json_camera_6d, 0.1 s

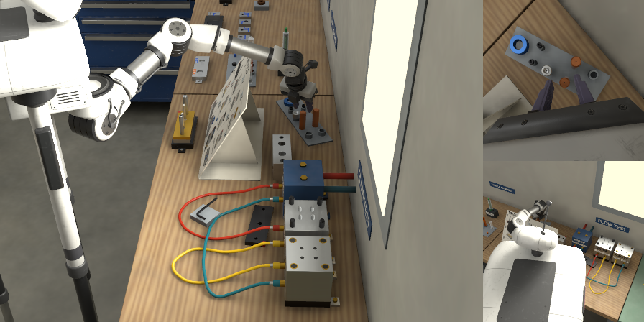R 205 -182 2158, 23 52 82, 85 30 -43, 40. Base. Camera 1230, -1 -81 -59
{"arm": {"position": [0.205, -0.182, 2.158], "rotation": [0.465, -0.802, 0.374, 0.854, 0.297, -0.427], "gripper": 0.040}, "base": [0.000, 0.000, 0.000]}

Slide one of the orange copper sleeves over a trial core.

{"arm": {"position": [0.205, -0.176, 2.163], "rotation": [0.465, -0.803, 0.373, 0.854, 0.297, -0.426], "gripper": 0.040}, "base": [0.000, 0.000, 0.000]}
